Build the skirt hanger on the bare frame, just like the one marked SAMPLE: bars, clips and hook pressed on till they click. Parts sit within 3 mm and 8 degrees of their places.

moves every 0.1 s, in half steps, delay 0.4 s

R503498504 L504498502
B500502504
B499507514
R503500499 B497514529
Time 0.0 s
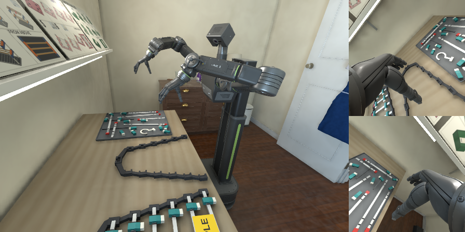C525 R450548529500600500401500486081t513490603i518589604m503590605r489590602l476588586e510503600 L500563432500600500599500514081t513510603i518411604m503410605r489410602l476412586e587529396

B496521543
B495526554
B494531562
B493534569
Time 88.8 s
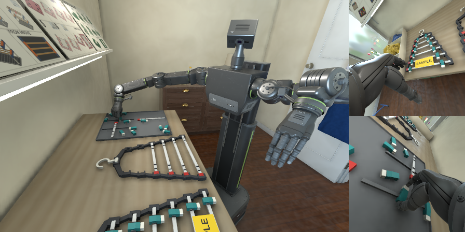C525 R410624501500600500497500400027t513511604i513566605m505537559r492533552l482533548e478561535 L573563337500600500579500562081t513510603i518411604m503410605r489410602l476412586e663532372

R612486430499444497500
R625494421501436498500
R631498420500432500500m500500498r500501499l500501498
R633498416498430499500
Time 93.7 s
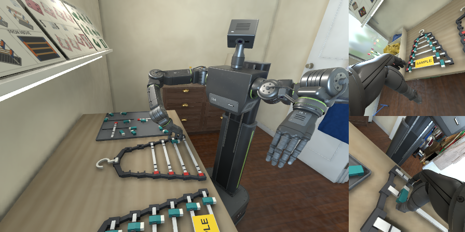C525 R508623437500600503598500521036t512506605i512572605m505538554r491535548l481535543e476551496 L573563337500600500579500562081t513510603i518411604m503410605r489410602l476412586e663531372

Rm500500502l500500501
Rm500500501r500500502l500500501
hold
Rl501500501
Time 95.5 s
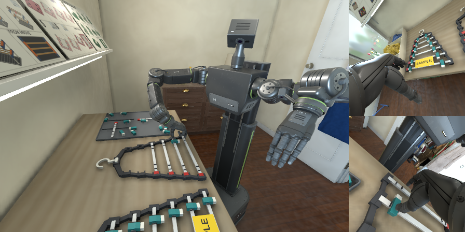C525 R513618438512599503597487521037t512505605i512573605m505537562r491534555l482533550e476549496 L573563337500600500579500562081t513510603i518411604m503410605r489410602l476412586e663530372

R500528504t500502500
R498528504
hold
hold
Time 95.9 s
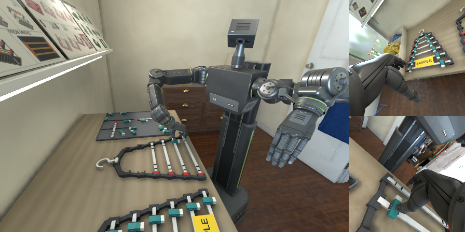C525 R514619438513599503597487521037t513505604i512573605m505537562r491534555l482533550e476551496 L574563337500600500579500562081t513510603i518411604m503410605r489410602l476412586e663530372

hold
hold
R502516505t500501502
R502506505t501501502e501504494
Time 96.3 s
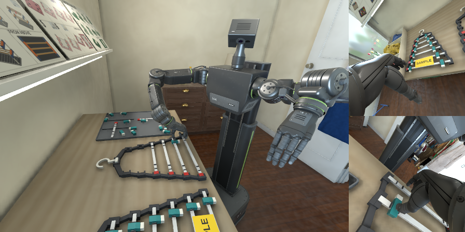C525 R514620438511599502597489521036t512506603i512573605m505537562r491534555l482533550e476551496 L574563337500600500579500562081t513510603i518411604m503410605r489410602l476412586e663531372

R500496504
R501490503
R501490503
hold
Rt500499499
hold
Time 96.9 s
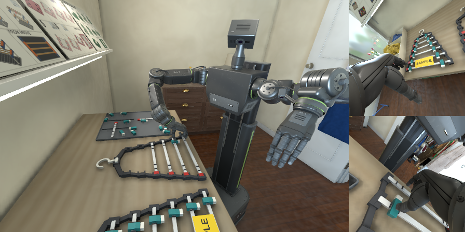C525 R514620438511599503597488522035t512507605i512573605m505537562r491534555l482533550e476550496 L574563337500600500579500562081t513510603i518411604m503410605r489410602l476412586e663531372

R501498503
R500498504t499498500i500501500
R496494507499502502500
R493488514499506502500
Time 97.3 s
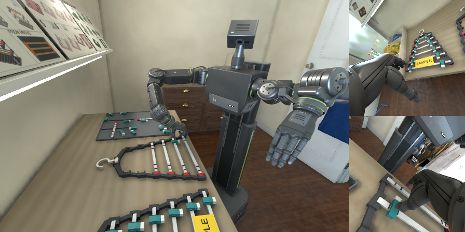C525 R514618438514599503597486521035t513507605i512573605m505537562r491534555l482533550e476550496 L573563337500600500579500562081t513510603i518411604m503410605r489410602l476412586e663531372

R480482530500516504500
R464480551499526506500
R441486577499540511500e490476617
R426492597500550513500e499474644
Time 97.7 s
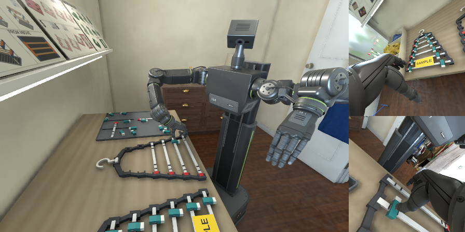C525 R514618439514599503597486521037t513505605i512573605m505537562r491534555l482533550e476549497 L573563337500600500579500562081t513510603i518411604m503410605r489410602l476412586e663531372

R424498600501552514500e509478645
R431500592501548514500e518488625
R449506570502538510500
R467512546502526508500
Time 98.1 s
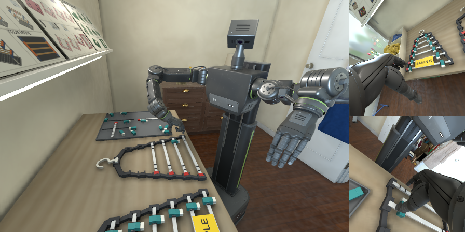C525 R508615446510600501599490507037t512505605i512573605m505537562r491534555l482533550e474546509 L573563337500600500579500562081t513510603i518411604m503410605r489410602l476412586e663531372

R482516525
R493514510
hold
R501504503500500500500
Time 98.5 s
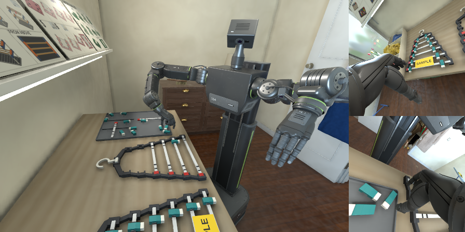C525 R495615462502600499597498477037t512505605i512573605m505537562r491534555l482533550e477544533 L573562337500600500579500562081t513510603i518411604m503410605r489410602l476412586e663531372

hold
hold
hold
hold
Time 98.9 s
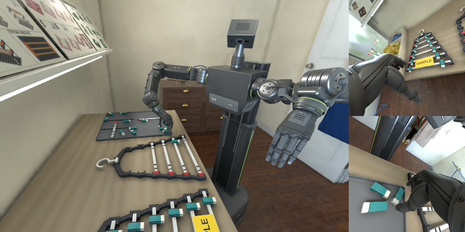C525 R493618465500600500596500472037t512505605i512573605m505537562r491534555l482533550e477545536 L573563337500600500579500562081t513510603i518411604m503410605r489410602l476412586e663531372

hold
R502498501
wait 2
R500504500
R500510500
R500522500
R501530503
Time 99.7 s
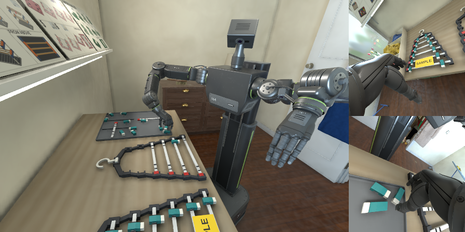C525 R493618465500600500596500471037t512505605i512573605m505537562r491534555l482533550e477545536 L573563337500600500579500562081t513510603i518411604m503410605r489410602l476412586e663531372

R501528503
R501518503
R498508504
R495502504
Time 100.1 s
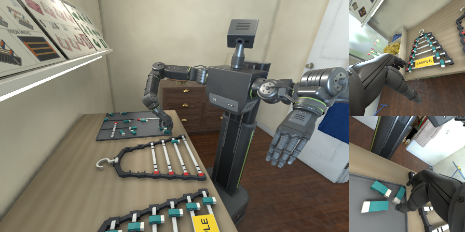C525 R493620465500600500596500471037t512505605i512573605m505537562r491534555l482533550e477545535 L573563337500600500579500562081t513510603i518411604m503410605r489410602l476412586e663531372

R491500504
R491500504
R491500504
R492498502
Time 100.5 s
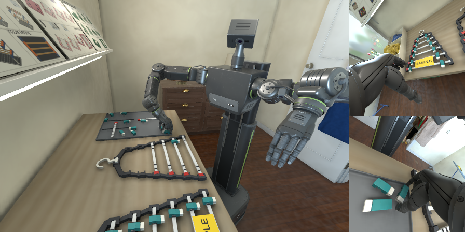C525 R493623465500600500596500472037t512505605i512573605m505537562r491534555l482533550e477547535 L573563337500600500579500562081t513510603i518411604m503410605r489410602l476412586e663531372

R499500502
R504502500
R506504501
R504506500t500502500i500498500
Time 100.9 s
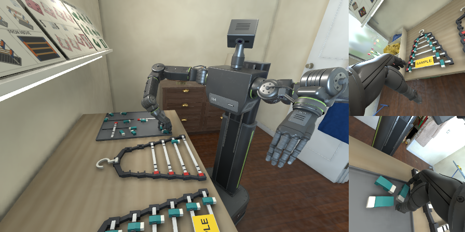C525 R491624466500600500596500471038t512505605i512573605m505537562r491534555l482533550e477547535 L573563337500600500579500562081t513510603i518411604m503410605r489410602l476412586e663531372

R502506501t500504500i500496500
Ri500496500
Rt500503500i500495500
R501500503t500503500i500495500
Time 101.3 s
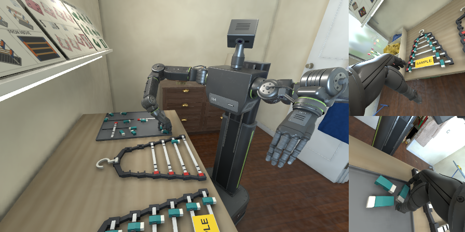C525 R491624465500600500596500471038t512505605i512573605m505537562r491534555l482533550e477548535 L573563337500600500579500562081t513510603i518411604m503410605r489410602l476412586e663531372

Rt500503500i500495500
Rt500504500i500495500
Rt501503500i501496500
Rt501509499i501491499m500500498r500500498l500500499
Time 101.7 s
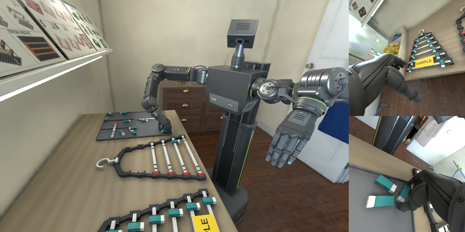C525 R491625465500600500596500471031t512509605i512568605m505537562r491534555l482533550e477548534 L573563337500600500579500562081t513510603i518411604m503410605r489410602l476412586e663531372

R502494501t501515498i502486497m500500497l500500498
R502484501i502485497r500500497
R501464498500504500500t501517498i502484497m500500497l501500498e503482504
R500448491500512500500m500500497r500500498l501500498e503474511
R500446475500526500500r500500498e503474504
R498454461500540500500i501484497m500500497r500500498l500500498
